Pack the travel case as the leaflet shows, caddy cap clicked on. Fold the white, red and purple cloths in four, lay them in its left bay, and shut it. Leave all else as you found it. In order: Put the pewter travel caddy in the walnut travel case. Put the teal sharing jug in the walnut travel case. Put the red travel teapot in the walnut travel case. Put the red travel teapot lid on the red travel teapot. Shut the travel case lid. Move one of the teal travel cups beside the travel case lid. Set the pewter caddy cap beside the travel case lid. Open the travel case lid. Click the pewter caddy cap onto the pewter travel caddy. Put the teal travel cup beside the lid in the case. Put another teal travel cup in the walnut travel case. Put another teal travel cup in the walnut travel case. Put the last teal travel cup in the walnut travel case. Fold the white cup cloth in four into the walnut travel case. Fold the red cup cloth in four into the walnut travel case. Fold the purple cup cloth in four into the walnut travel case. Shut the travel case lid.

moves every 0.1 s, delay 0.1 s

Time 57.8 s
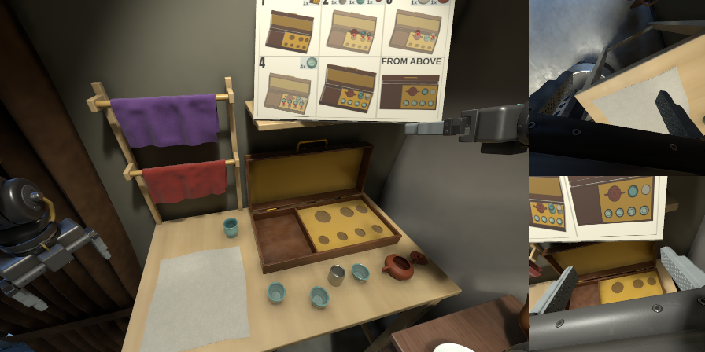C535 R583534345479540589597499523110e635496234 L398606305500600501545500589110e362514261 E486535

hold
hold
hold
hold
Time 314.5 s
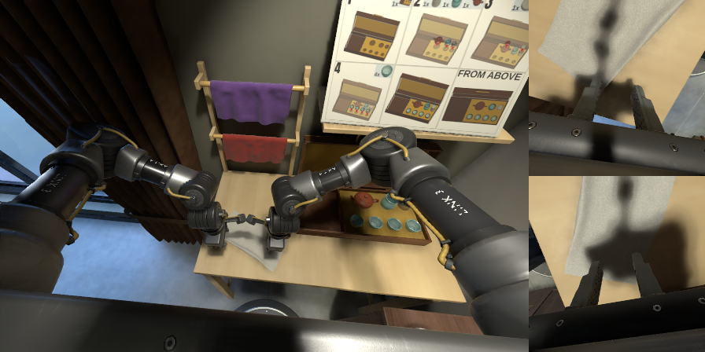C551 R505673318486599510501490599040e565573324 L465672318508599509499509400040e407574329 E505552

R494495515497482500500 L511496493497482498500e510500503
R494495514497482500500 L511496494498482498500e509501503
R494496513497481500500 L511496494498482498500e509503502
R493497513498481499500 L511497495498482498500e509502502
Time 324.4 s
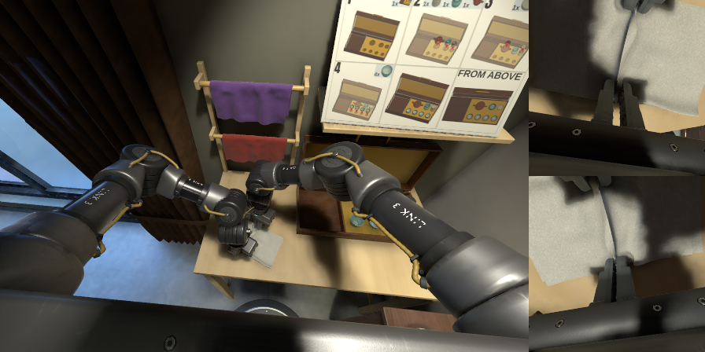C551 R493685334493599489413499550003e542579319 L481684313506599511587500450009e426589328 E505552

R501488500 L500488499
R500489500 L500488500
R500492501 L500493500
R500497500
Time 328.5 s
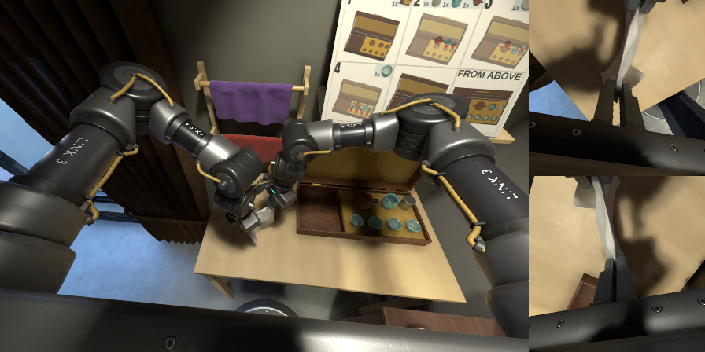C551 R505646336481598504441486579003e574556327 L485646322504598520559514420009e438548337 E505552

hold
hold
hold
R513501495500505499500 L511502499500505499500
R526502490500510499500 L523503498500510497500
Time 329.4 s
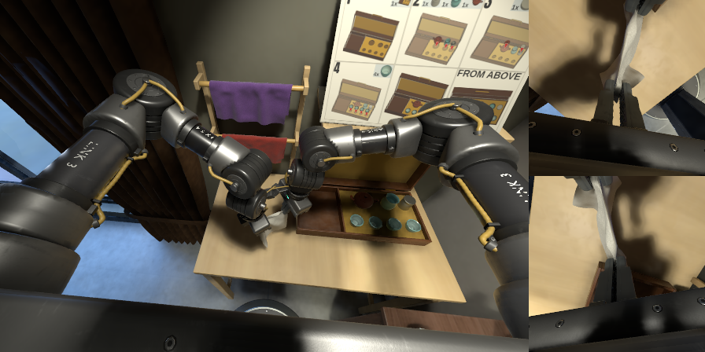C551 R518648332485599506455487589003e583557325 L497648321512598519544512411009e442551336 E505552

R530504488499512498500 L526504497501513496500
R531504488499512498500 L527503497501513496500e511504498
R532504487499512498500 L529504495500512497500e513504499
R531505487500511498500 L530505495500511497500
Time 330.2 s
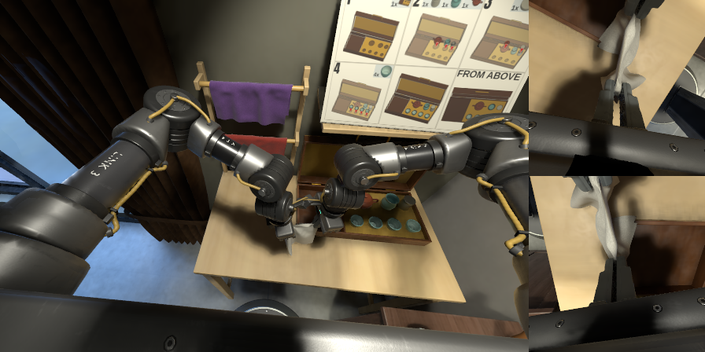C551 R544652321492599509486490599003e604560318 L520652318526596513514509401009e453558335 E505552

R531507486499511497500 L529506495500511497500
R530506488500511498500 L529505495500510497500
R527506493500509498500 L527506500500509498500
R524506499500507498500 L525506505500507498500
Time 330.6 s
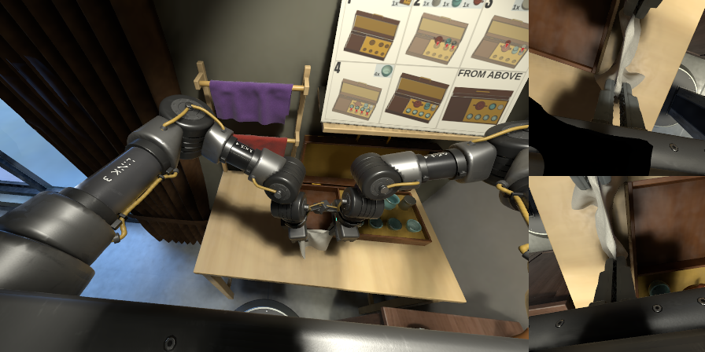C551 R556654316496600509501491600003e613561313 L532654316531595508500508400009e459561333 E505552

R522506503500506497500 L523506508500506497500e511504496
R521506504500506497500 L521506509500506497500
R514505509502504498500 L514505512502504497500
R507505513503502499500 L507505514503502497500
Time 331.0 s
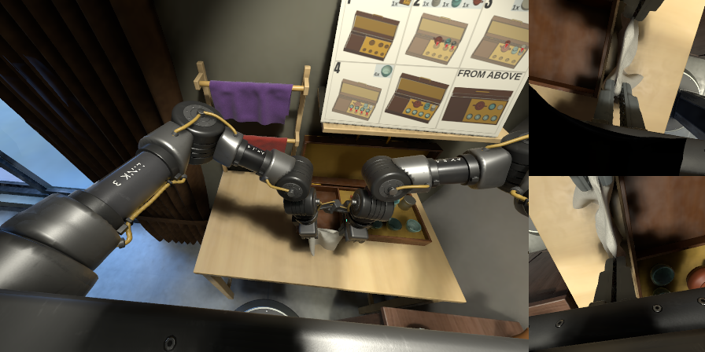C551 R565657317501600509509491599003e619562309 L542657319534594505491509401009e464564331 E505552

R502505516504500499500 L502504516504500497500
R500505517504500499500 L500505517504500498500
R500505517505500500500 L500505517504500498500
R501505517505500500500 L501505517505500498500
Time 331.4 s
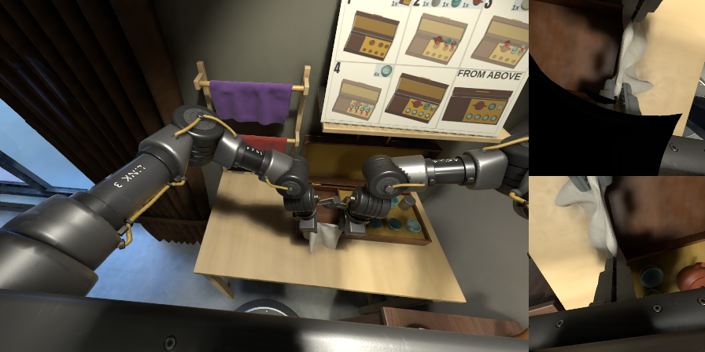C551 R566659324502599515509485598003e619563309 L543659326537592510490514402009e463566331 E505552

R502505516505500500500 L502505516505500497500
R502505516504500500500e498500501 L502505516504500497500
R501506515503500500500e498501501 L501506515503500498500
R501507514502500499500 L501507514502500499500
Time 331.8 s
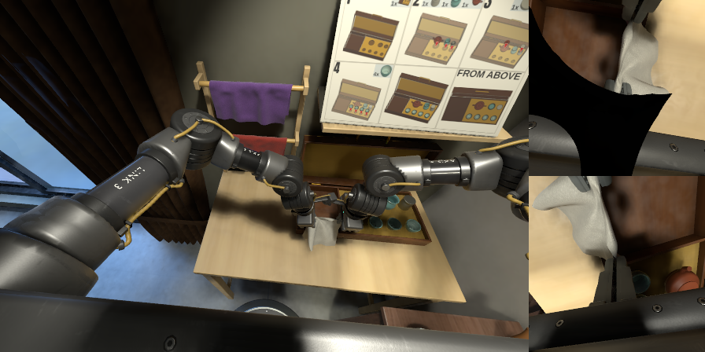C551 R567661331502598521509479597003e619564309 L543661333541590515491520403009e461568331 E505552

R501508513502500500500 L501508513502500499500e501503499
R502508513502500500500 L502508513
R502508513502500500500 L502508513501500499500
R501508513 L501508513501500498500
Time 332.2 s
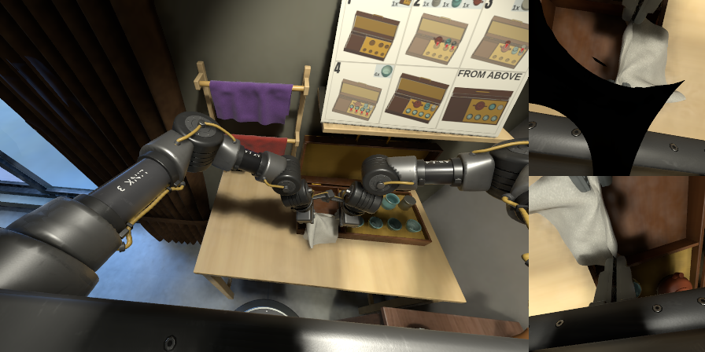C551 R567665336502597523509477597003e618566309 L544664338542589517491522403009e462569331 E505552

R500509514502500500500 L500509514502500498500
R500508513 L500508514
R501508513502500500500 L501508512502501499500
R502507512502500500500 L502507511
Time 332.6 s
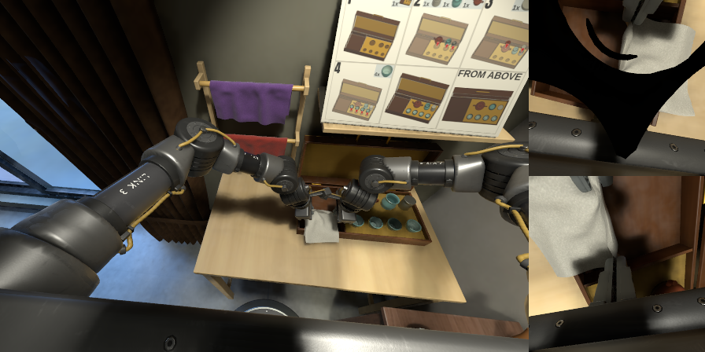C551 R568668342502597525509475596003e617569309 L545668344543588518491524403009e462573330 E505552

R502505507 L501505507
R500502503
hold
hold
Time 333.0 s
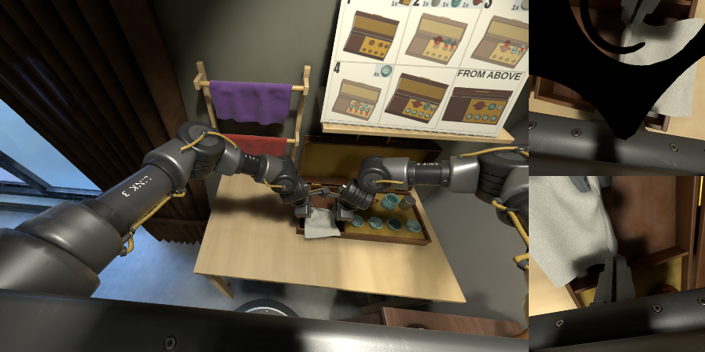C551 R568670344502597526509474596003e616570309 L545670346544588519490525404009e462574329 E505552

hold
hold
hold
hold
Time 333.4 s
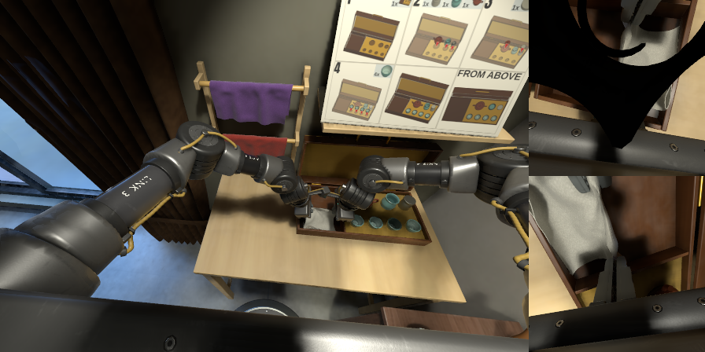C551 R568670344502597526509474596003e616570309 L545670346544588519490526404009e462574329 E505552

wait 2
R501503505 L501503505501500500500
R503506510501500500500 L502506511
R503508513502500500500 L503509513501500500500
R503508513 L503509513502500499500
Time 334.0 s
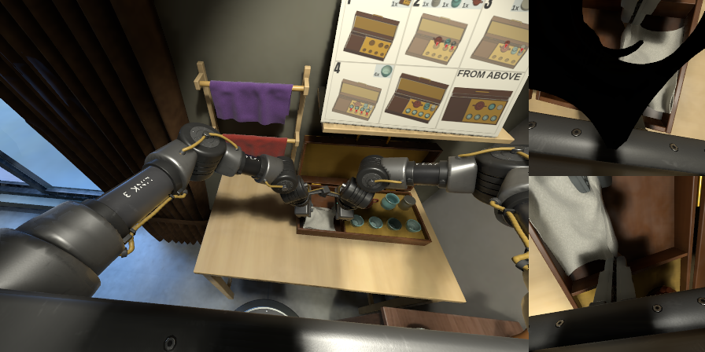C551 R569671346502596526509474596003e616571309 L545671349544588520490526404009e463575329 E505552

R503508513502500500500 L503508513e503512495
R502508513 L502507513502499500500e504512495
R502508513502500499500 L502508512
R502508513 L503508513502500500500
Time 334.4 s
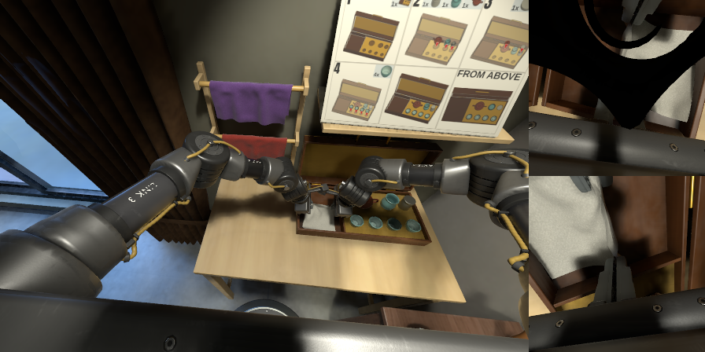C551 R570675352502596529509471595003e615573309 L546674354544587522491528405009e465580327 E505552

R503508513502500500500 L503508513
R503508513e495503502 L503508512502500499500
R502508511e494502503 L502508511e505511493
R501508509 L501508509e506512493
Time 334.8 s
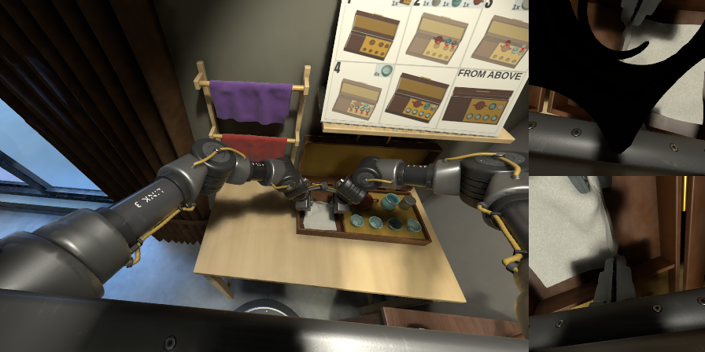C551 R571678357502595530509470595003e612575310 L548678359545586523491530405009e468583324 E505552

R501508508 L500508508500500500500e507511492
R501507507 L500508508e508508492
R501505505 Le506505496
R500502502 L500502502
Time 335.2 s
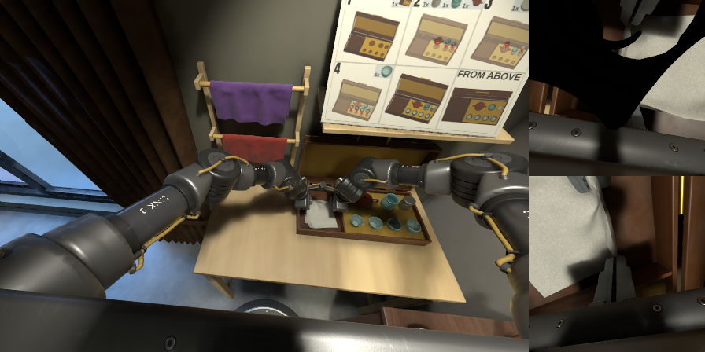C551 R571682361502595531509469595003e610577311 L548681363545586524491531405009e471587321 E505552

hold
hold
L500500500
hold
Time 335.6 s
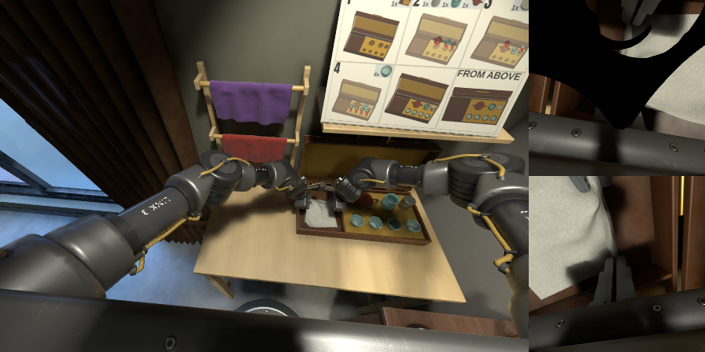C551 R571682361502595531509469595003e609577311 L548682363545586524491531405009e471587321 E505552

R500500500501500500534 L500500500500500500526
hold
hold
hold
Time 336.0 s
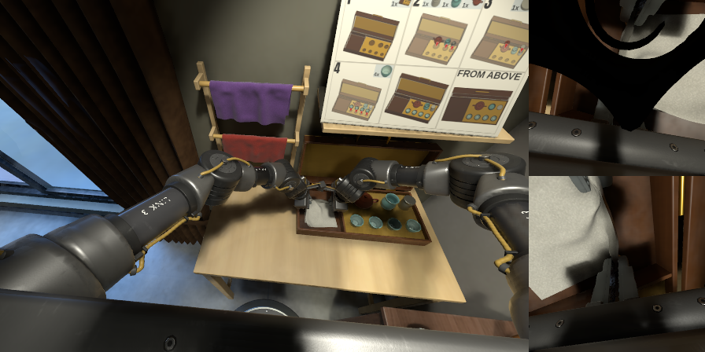C551 R571682361502595531509468595014e610577311 L548682363545586524491531405009e471587321 E505552

hold
hold
hold
hold
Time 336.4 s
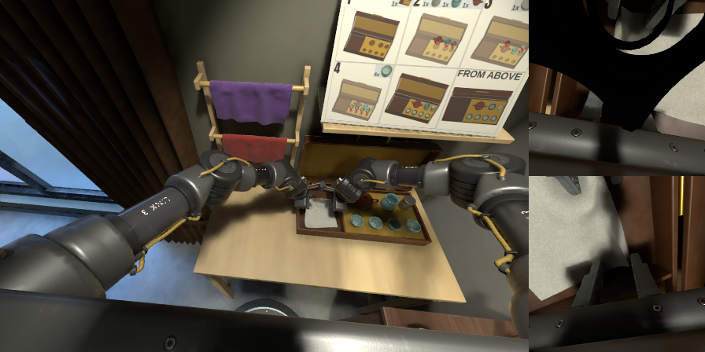C551 R571682361502595531509468594037e610577311 L548682363545586524491531405035e471587321 E505552

hold
hold
R500495501 L500496500501500500500
R500490502501500499500 L500491501502500500500
R500487503502500499500 L501487503502500500500
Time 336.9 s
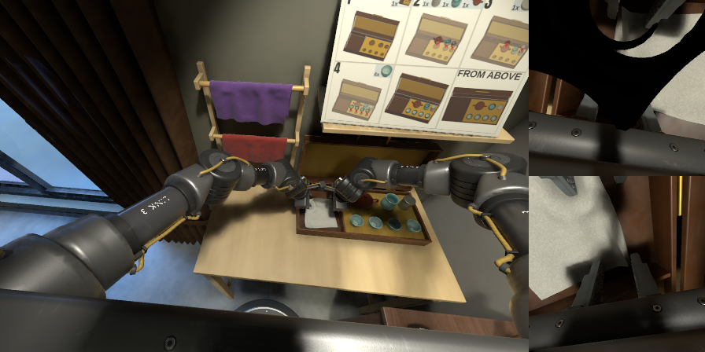C551 R571681361502595532509468594037e610577311 L548681363545586524491532406035e471587321 E505552

R500487501503500500500 L500486502503500500500
R500483497504500500500 L500482498504500500500
R500478494506500500500 L499479494505500500500
R499475492506500499500 L499475492506499500500
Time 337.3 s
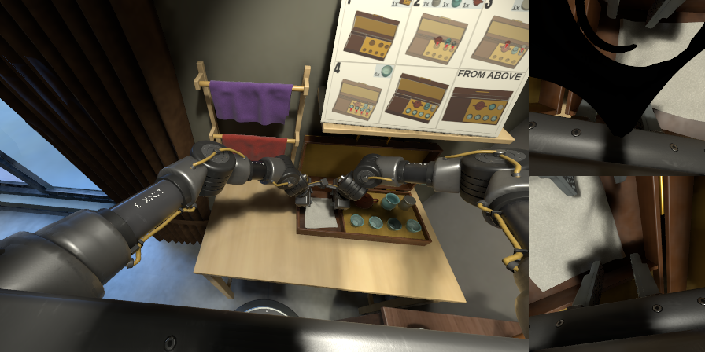C551 R571674361503593536508464593037e612574310 L548674363545585529491536407035e468583324 E505552

R499477491506501499500 L498477492506499501500
R499485495 L500484495
hold
L500500500500500500500
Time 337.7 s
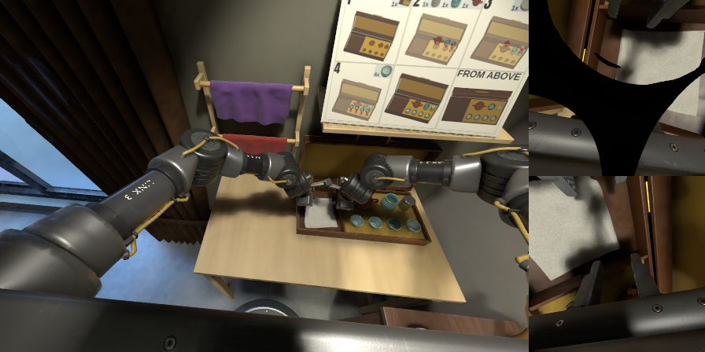C551 R571667359504590543509457590037e617570309 L548666361544583534492542410035e463578328 E505552

hold
hold
R489492497504499500500 L484492498504499501500
R480484495509499500500e497496503 L468485497509498502500e473484513
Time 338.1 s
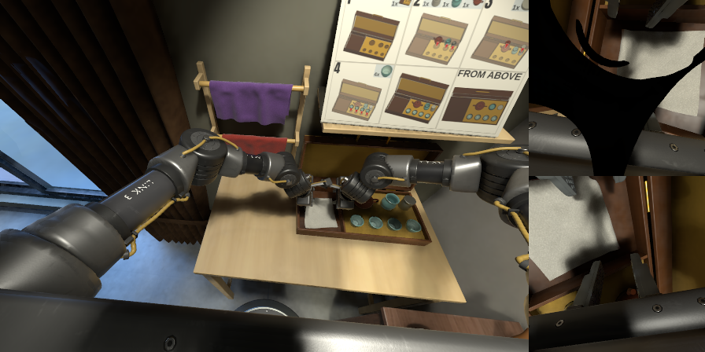C551 R571667359504590543509457590037e617570308 L547666361544583535492542410035e463578328 E505552

R474479494511499500500e493497505 L459480497511498503500
R473479495511499500500e492498506 L458480496511498503500
R474480495511499501500e490498507 L459480497511497503500
R475480496511499501500e487499508 L460480498511497503500
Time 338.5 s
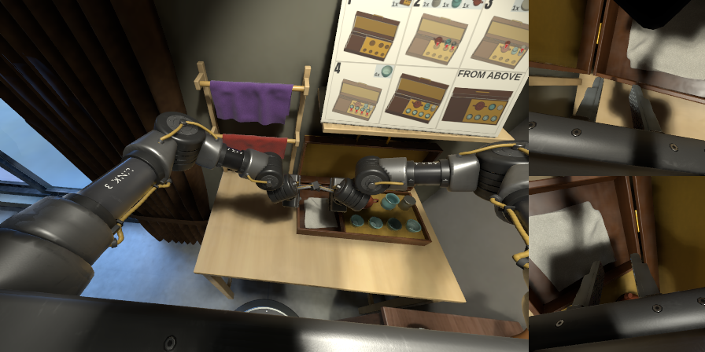C551 R561659357503583556507444583037e616569310 L531659359539578548492555417035e452571333 E505552

R476480499509499500500 L462480501510498503500
R474479504509499500500 L462479506509498502500
R473478507509498501500 L460479508509498502500
R473478507508498501500 L461479509509498501500e471484502
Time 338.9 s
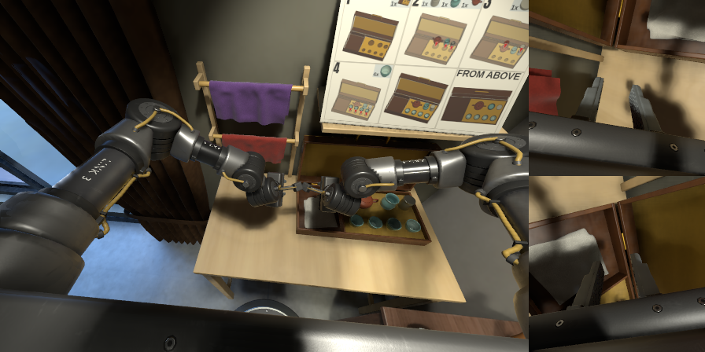C551 R550650357501575567507433574037e608568314 L515650360535572560493566425035e439565335 E505552

R474478506508498501500 L461478508509497501500e471483502
R474478506509498501500 L462478508508497501500e471483500
R474479506509499501500 L462479507508498502500e470483499
R473478506509499500500 L462478508508498502500
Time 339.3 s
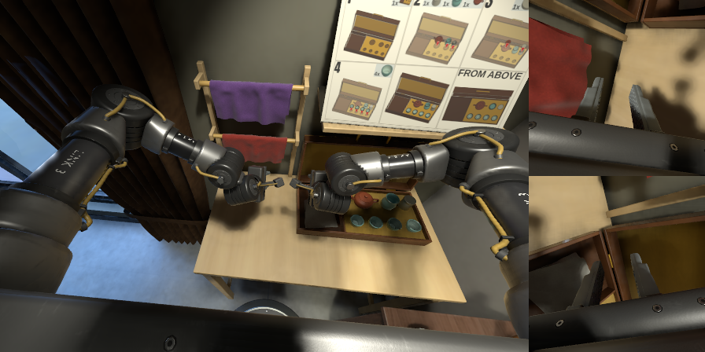C551 R540641359498566575506425566037e600568318 L500641363532565569494574433035e427558336 E505552

R473478506508498500500e465496511 L461478508509498501500e460490494
R474479507508498501500e467493511 L462479508509498501500e453498490
R477478513510499500500e470492510 L465479513510498500500e454500489
R480479517511499500500e477494506 L470479518510499500500e462496488
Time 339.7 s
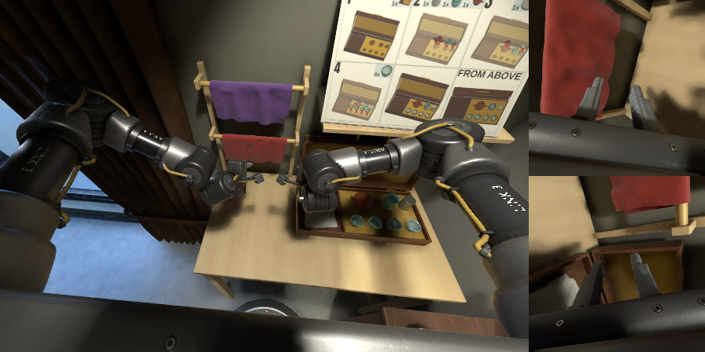C551 R529632362495557582505418557037e588566323 L484632366529556578494582443035e411554333 E505552

R483479519511499500500 L471479521511499500500e470497490
R484480520511498500500 L472478521511499499500e473501491
R483479520511498500500 L472478521512499499500e475510488
R482478519511498499500 L471478522512499499500e473517486
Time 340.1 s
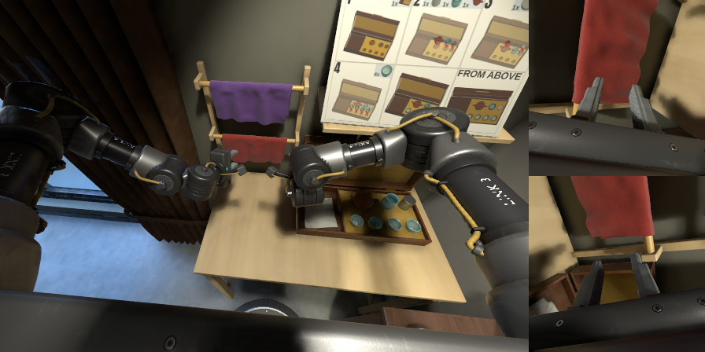C551 R521623370493543590504410543037e579562325 L472624374527544585496589455035e397553328 E505552

R481478518511498499500 L469478522512499499500e470521483
R482479517510499500500 L471478521512499499500e471519480
R489487511507499500500 L482486513e481515487
Le492507494
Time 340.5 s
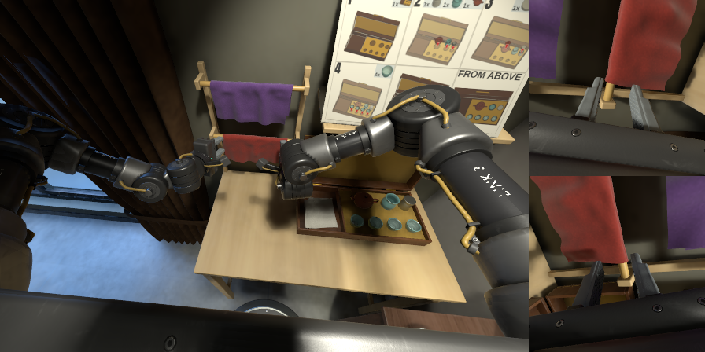C551 R514615377492530595503405530037e571553327 L460616382526531592497595469035e386560322 E505552

hold
L503500501501500500500
hold
L499500500
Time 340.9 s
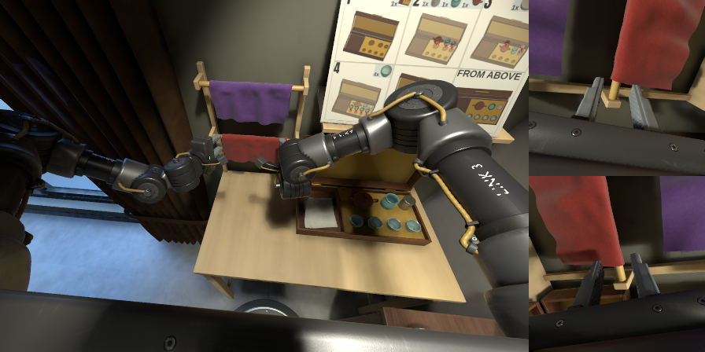C551 R514615378491528596503404528037e568551327 L459615383526529592497596471035e383561320 E505552

hold
hold
R501503507 L504502507e501504500
R503506514 L508505514e502510500
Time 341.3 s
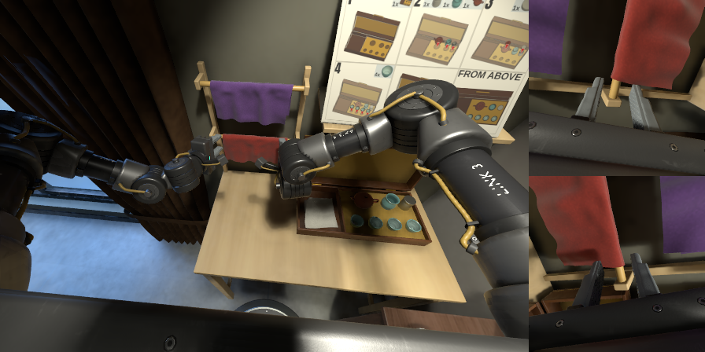C551 R514615378491528596502404529037e569551327 L459615383526529592497596471035e383562320 E505552

R502506519 L508507518e503513500
R502507517 L506507516e503512499
R501503511 L503504511e502507499
hold
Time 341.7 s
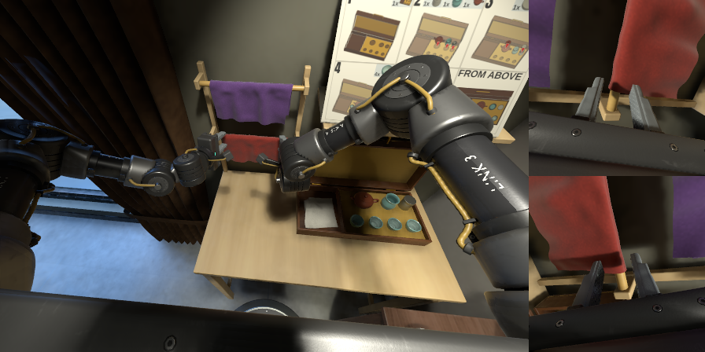C551 R515618385491528596502404528037e561542327 L462618390526529592497596471035e385566320 E505552

L501500499
hold
hold
R500502505e500500500 L500502504
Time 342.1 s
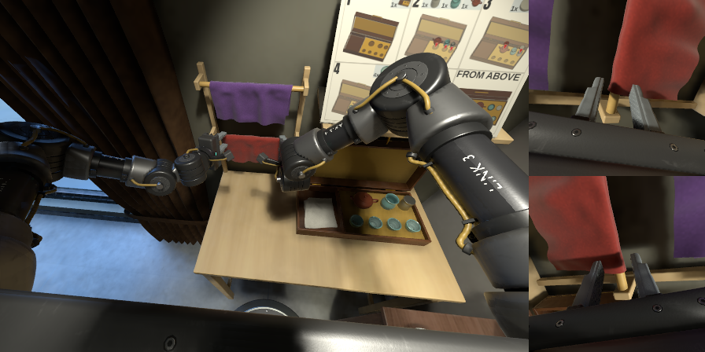C551 R514618385491528596503404528037e559541327 L462618390526529592497596471035e384567320 E505552

R501503510e500499500 L501503508
R502504512e499498499 L502503511
R502504512e498498499 L502503511
R502504512e498500500 L502503510
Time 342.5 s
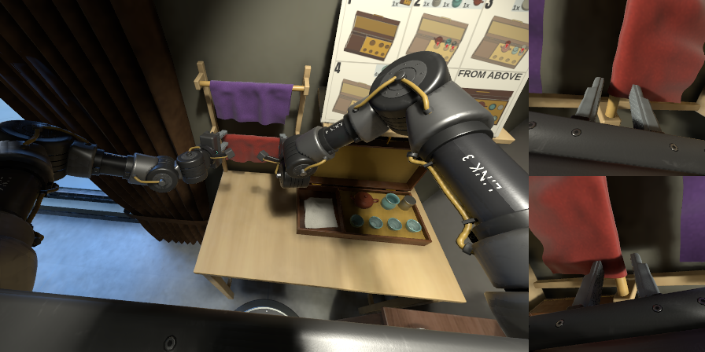C551 R515619389492528596502404528037e559541327 L463619394526529592497596471035e386567321 E505552

R501503512e500501500 L501503509
R501503512e499501500 L500503510
R501504511e501503500 L500503510
R501504506e504504500 L501503505
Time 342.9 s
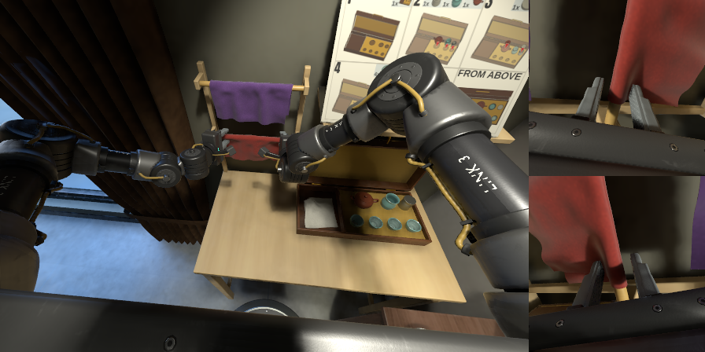C551 R516620394492528596502404528037e559541327 L463620398526529592497596471035e387567322 E505552

Re505504501 L501503501
R500502499 L501503499
R500502498e505504500 L500502499
R500503499e507507502 L500502499
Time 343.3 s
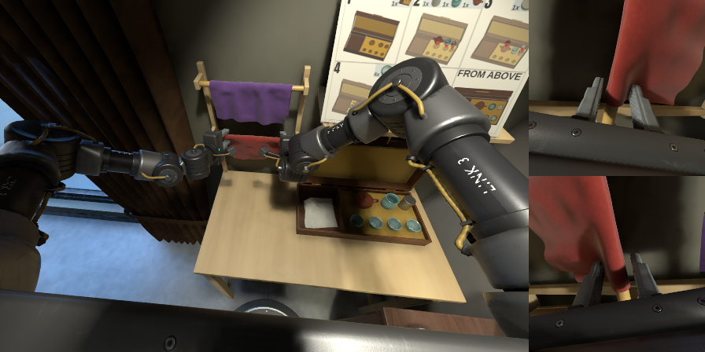C551 R515621395491528596502404529037e560543327 L463621399526529592497596471035e388568322 E505552

R500503499e508507501 L500502499
R500503499e505505500 L501502499
Re505504501 L500502499
R500501499
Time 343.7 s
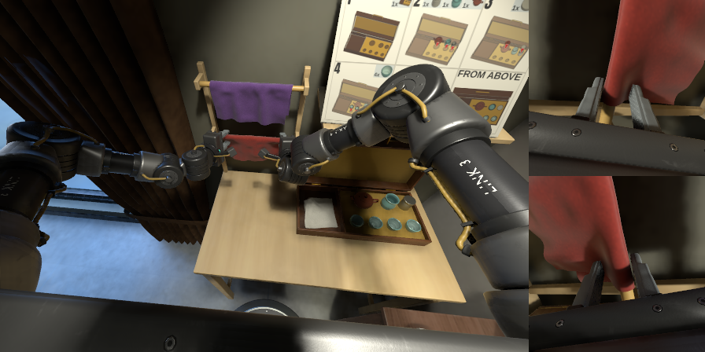C551 R516623395491528596502404529037e563545327 L463622398526529592497596471036e388569322 E505552

hold
hold
hold
hold
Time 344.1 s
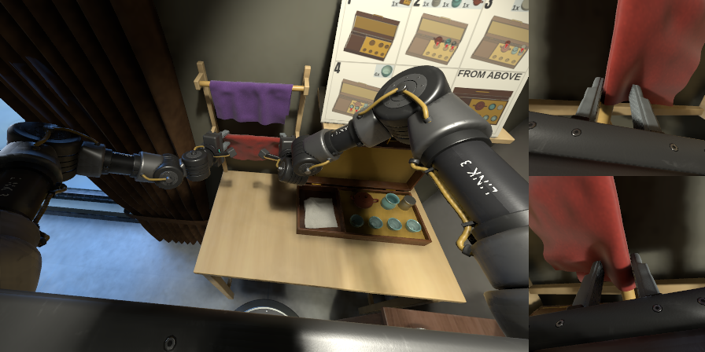C551 R516623395491528596502404529037e564546327 L463623398526529592497596471036e388569322 E505552

hold
hold
hold
hold
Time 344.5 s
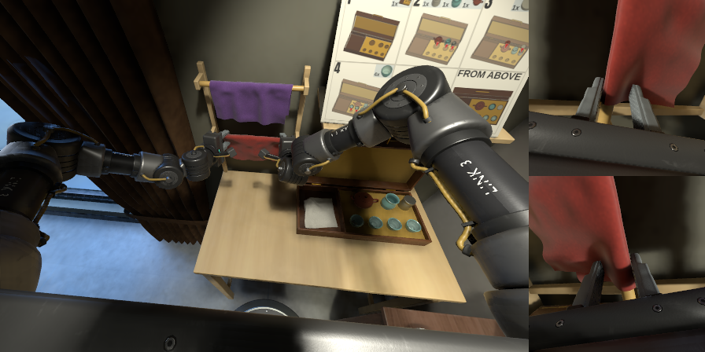C551 R516623395491528596502404529037e564546327 L463623398526529592497596471036e388569322 E505552

hold
hold
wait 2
R500500498 L500500499
R500499496 L500499498
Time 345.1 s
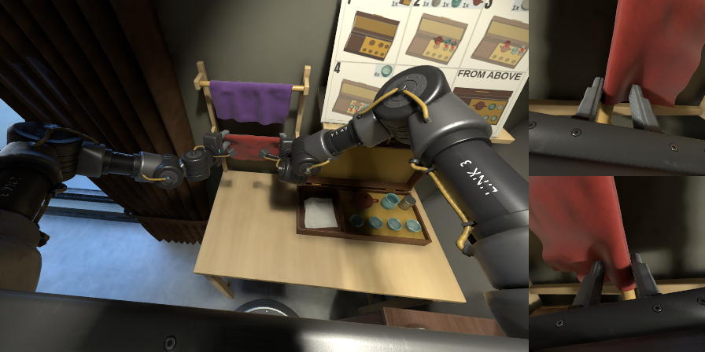C551 R516623395491528596502404529037e564546327 L463623398526529592497596471036e388569322 E505552

R500499495 L500499497
R500498496
R500498496 L500499497
R499498496
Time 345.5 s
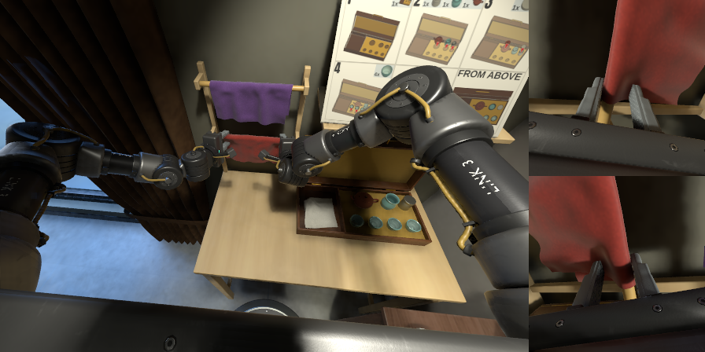C551 R515622393491528596502404529037e564546327 L463622398526529592497596471036e388569322 E505552

hold
R500500499
hold
hold
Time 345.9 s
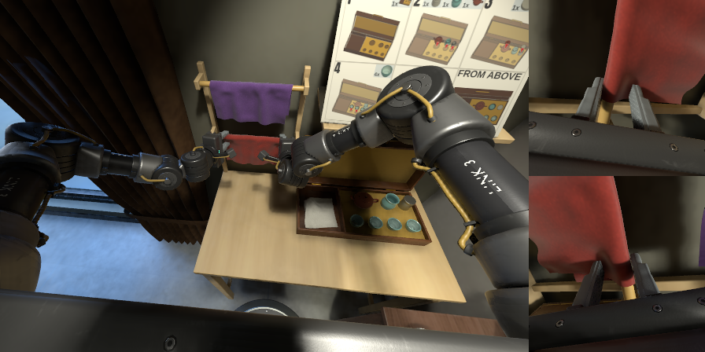C551 R515622392491528596502404529037e565546327 L463622397526529592497596471035e388569322 E505552

hold
hold
hold
R500499500500500500497 L500499499500500500497
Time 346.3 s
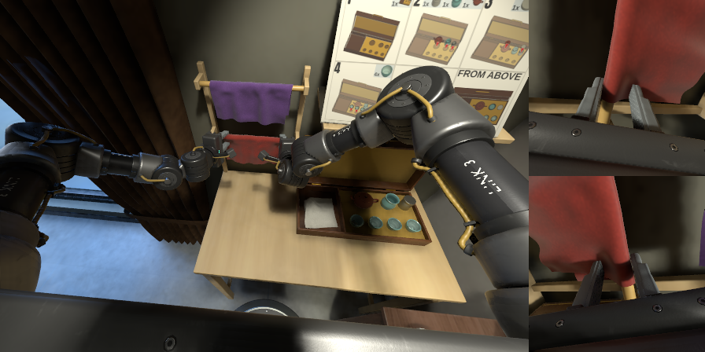C551 R515622392491528596502404529037e565546327 L463622397526529592497596471035e388569322 E505552

R500498500500500500496 L500498500500500500496
R501497501 L500497500
R501497501500500500497 L500497501500500500497
R500497501 L500497501
